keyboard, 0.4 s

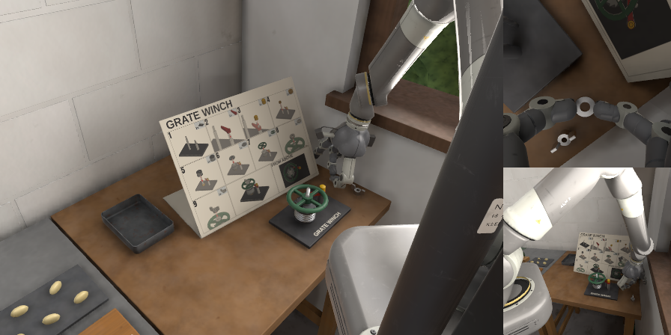R 249 690 881, -19 98 -1, -8 0 100, 18, tips 0 -24 158, 30 106 171, 0 17 160, -30 109 170. Base. Camera 726, 1 60 80, 100 -2 0

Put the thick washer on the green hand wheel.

> d17 r27 s30 i1 q4 l1 x16 index 0 1 -1 ring 0 -2 2
